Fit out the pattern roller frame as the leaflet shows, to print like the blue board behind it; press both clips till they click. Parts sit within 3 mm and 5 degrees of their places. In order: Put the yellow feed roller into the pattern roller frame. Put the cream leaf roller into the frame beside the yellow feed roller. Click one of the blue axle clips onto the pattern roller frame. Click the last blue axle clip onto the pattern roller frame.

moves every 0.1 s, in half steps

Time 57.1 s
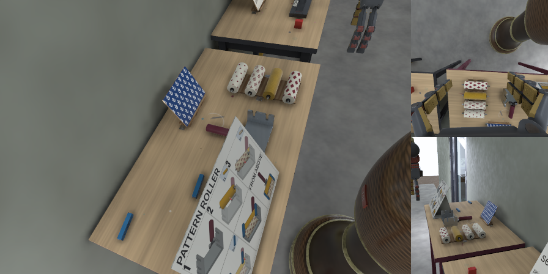C555 R601637427500600500472500404132e617498352

R502500496
B502504500
B507515500
R499500496 B513529501
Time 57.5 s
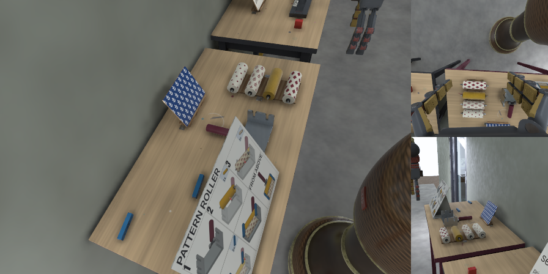C555 R600637426500600499472499404132e615497350

B519540501
R491500492 B522547501
B523550501
B522547501
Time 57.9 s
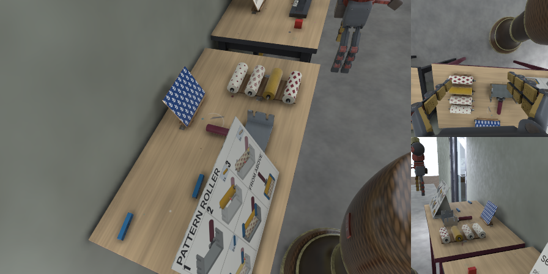C555 R581636406500600500472500404132e600497333

B518538501
B512525501
B505511501
hold
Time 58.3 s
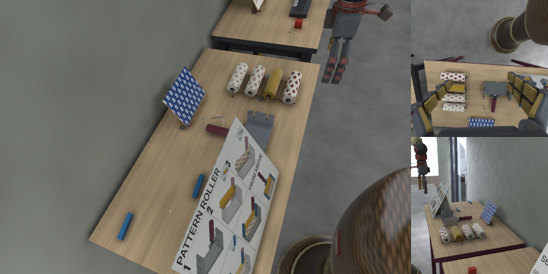C555 R575637399500600500472500404132e591497324

hold
hold
hold
hold
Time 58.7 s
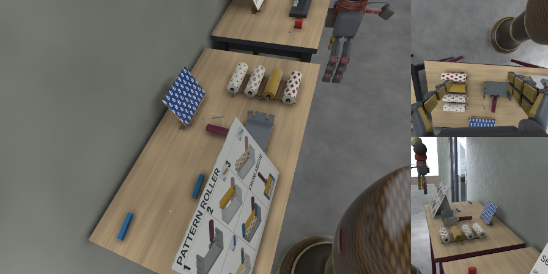C555 R575637399500600500472500404132e591498324

hold
hold
hold
R499508508500508500460
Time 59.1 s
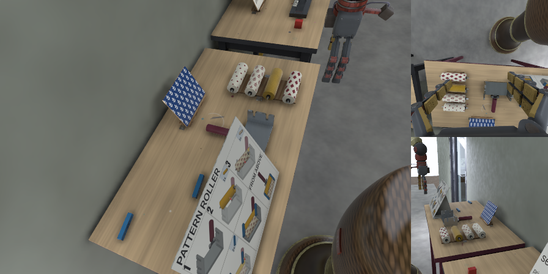C555 R575637399500600500472500404132e592498324

R494518521500518500460
R488528533500526500460
R484534541500532500500
R484536544501536502460
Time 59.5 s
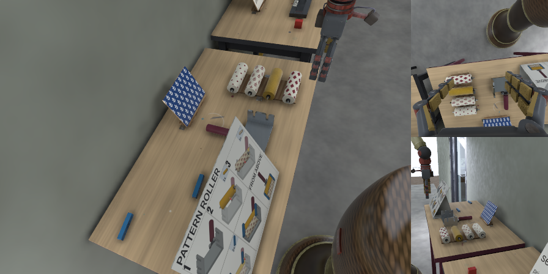C555 R572643408500600499452499413121e589503333

R485536545503538500460
R485534545503538500460
R485536545503536500460
R484536547503536500462
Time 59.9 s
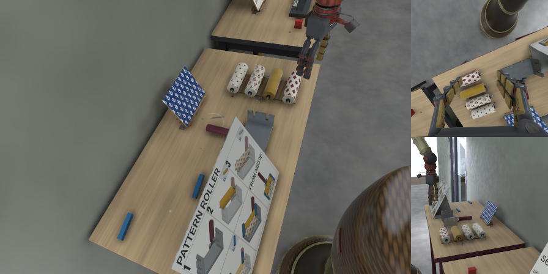C555 R569651419500600499429500430084e586511343

R484536547501536502500
R485536545501536502500
R487536544501538502500
R485536545503538500500
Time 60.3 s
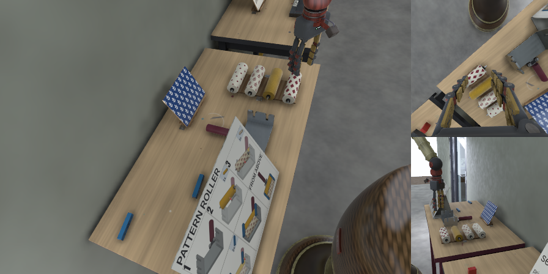C555 R565659429500600499412499453060e584520352

R485536545502536499500
R485536545500536500500
R484536547501538502500
R484536547503538500500
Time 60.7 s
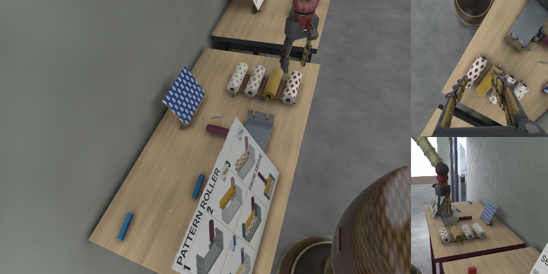C555 R561667440500600499402500480060e581531361

R484536544503536500500
R485534545503536500500
R485536545503536500500
R484536547501536502500
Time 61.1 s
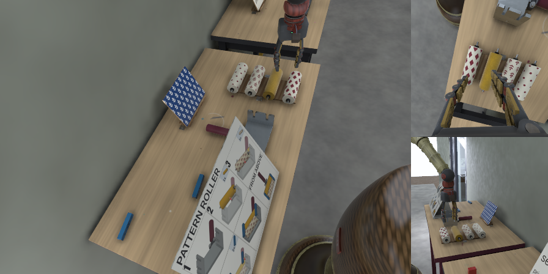C555 R557675451500600499400500508060e579543368

R484536547501538502500
R486534543503536500500
R486532537503532500500
R488522530503524500500
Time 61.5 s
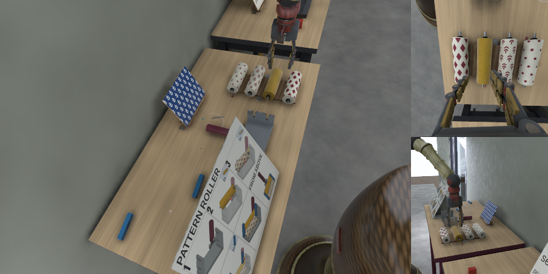C555 R554682461500600499406500534060e577556375

R494516518501516502500
R499508508501508502500
hold
hold
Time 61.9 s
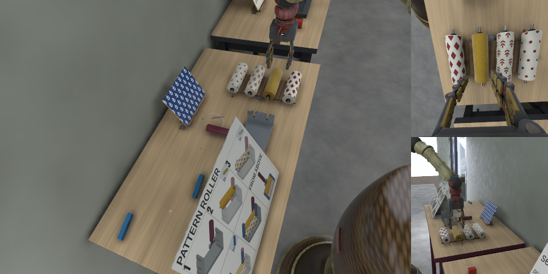C555 R553684463500600500408500539060e576560376

R500498497
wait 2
R502500496
hold
R502500496
hold
